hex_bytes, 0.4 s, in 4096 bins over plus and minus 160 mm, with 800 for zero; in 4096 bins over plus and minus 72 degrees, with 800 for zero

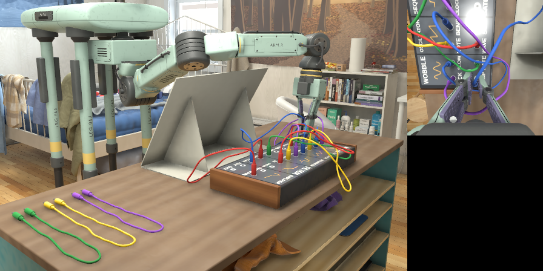R 306 274 1191, -8 99 -9, -75 0 66, 11. Base. Camera 368, 0 24 97, 100 0 0

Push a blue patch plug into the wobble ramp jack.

82D8058088057F8802F39800800800
